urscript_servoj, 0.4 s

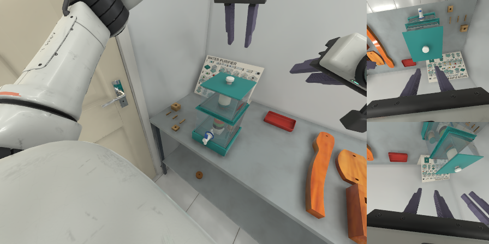R joints 86 23 -64 104 44 -70 72, 611 35 434, 79 45 -42, -31 88 36, 40. L joints 122 33 -90 68 90 -92 35, 630 241 481, 50 1 -87, -1 100 0, 46. Torso joints 384. Base. Head 41 43. Camera 133 54 579, 56 48 -68, 65 -76 0
servoj([1.4999, 0.4015, -1.1131, 1.8106, 0.7667, -1.2178, 1.2515]) # right
rq_move(175) # right
servoj([2.1206, 0.5742, -1.5693, 1.1808, 1.5765, -1.6008, 0.6169]) # left
rq_move(163) # left
set_torso([0.384])
set_base([0.000, 0.000, 0.0000])
set_head([0.7110, 0.7468])

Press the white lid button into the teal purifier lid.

servoj([2.1258, 0.5672, -1.5671, 1.1691, 1.5746, -1.6072, 0.6132]) # left
